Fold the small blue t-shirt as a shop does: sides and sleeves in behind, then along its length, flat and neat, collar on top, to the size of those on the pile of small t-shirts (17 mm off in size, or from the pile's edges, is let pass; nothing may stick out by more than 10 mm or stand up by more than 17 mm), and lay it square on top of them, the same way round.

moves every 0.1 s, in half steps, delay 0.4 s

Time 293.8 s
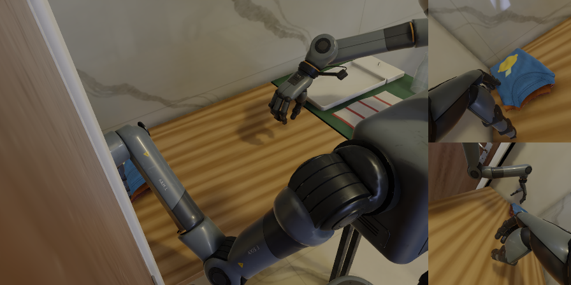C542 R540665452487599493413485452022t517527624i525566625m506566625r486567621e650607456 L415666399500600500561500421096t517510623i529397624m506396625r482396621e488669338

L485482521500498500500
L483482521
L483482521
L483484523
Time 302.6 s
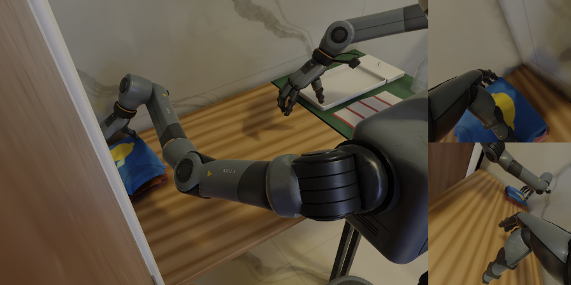C542 R552658457503600501403503475096t517487622i529606624m506607625r482607621e657594452 L403673442496600507589500545096t517523617i531381615m506379616r481380613e476638374

L502508502496500498500
L502508502496500498500
L500508502496500498500
L500508502
L500508500498500500500
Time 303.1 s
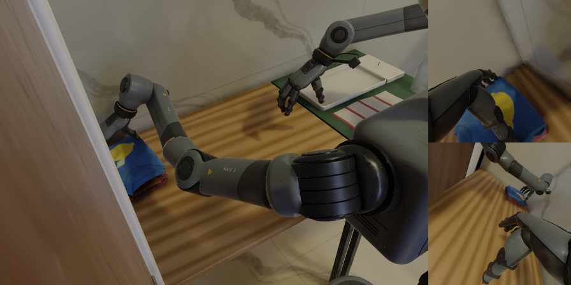C542 R552658457503600501403503475096t517487622i529606624m506607625r482607621e657594452 L403674442497600506589500545096t517523617i531381615m506379616r481380613e476638375

L500510498
L500510500
L500512500
L500512500
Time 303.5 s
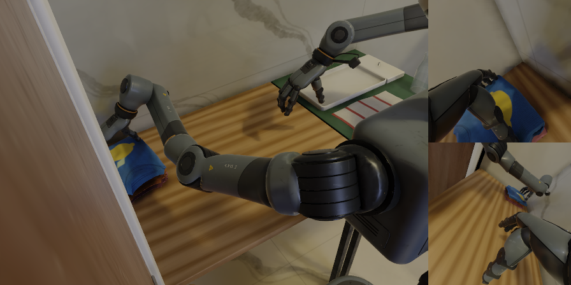C542 R552658457503600501403503475096t517487622i529606624m506607625r482607621e657594452 L403676443499600503589500545096t517523617i531381615m506379616r481380613e477637377

L500512498
hold
Lt499504498
Lt499505497m500501500
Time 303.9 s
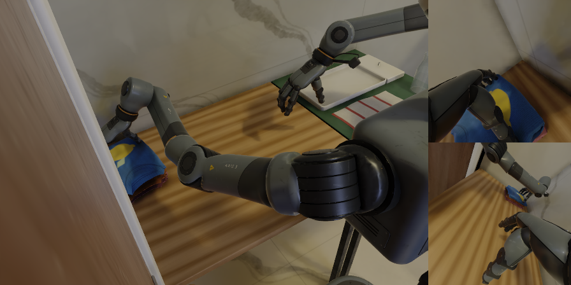C542 R552658457503600501403503475096t517487622i529606624m506607625r482607621e657594452 L403678442499600503589500545096t517523617i531381615m506379616r481380613e477637377

Lt499505497
Lt499505497
Lr500500501
L500502500
L498504500t500500501r500503502
L498504500t500495503i500502501m500501500r501506504
Lt500493504i500503502m500502501
L500502498
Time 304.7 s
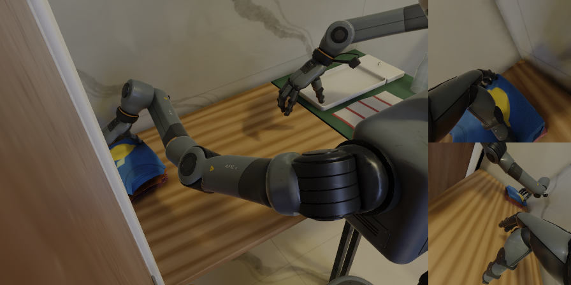C542 R552658457503600501403503475096t517487622i529606624m506607625r482607621e657594452 L403679442498600503589500545096t516529614i531381615m506380616r481379613e478638377

Lt500496502i500502501
L498504498t500496502i500502501r500502501
Lt500498501
L500500500t500499500i500501500
